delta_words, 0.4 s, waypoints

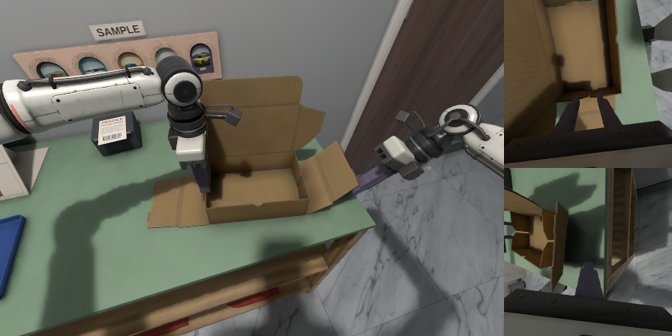R 259 494 335, -56 82 -6, 82 57 9, 0. L -116 445 338, 0 100 1, 11 1 -99, 42. Base. Head -2 50. Camera 1285, 0 77 64, 100 0 0

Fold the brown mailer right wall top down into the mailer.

R left 46 up 25 near 3 tipright 1 open 1 L left 3 down 14 away 2 tipnear 1 open 2 B500500500
